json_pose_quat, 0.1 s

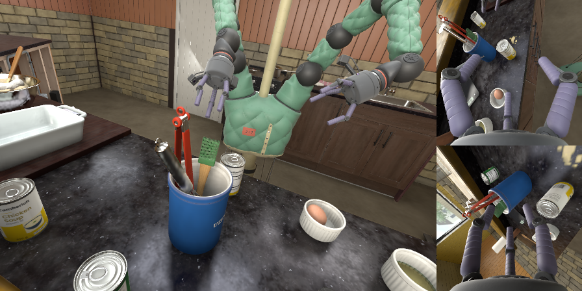R 595 -194 244, 76 -3 -65, -65 -8 -75, 57. L 507 114 280, 21 -82 -53, -98 -20 -7, 102. Camera 1132 -109 433, -87 -7 -49, -15 98 13
{"right": {"position": [0.595, -0.194, 0.244], "rotation": [0.273, -0.663, 0.622, -0.315], "gripper": 0.057}, "left": {"position": [0.507, 0.114, 0.280], "rotation": [0.283, 0.668, -0.564, 0.393], "gripper": 0.102}}

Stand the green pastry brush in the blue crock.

{"done": true}
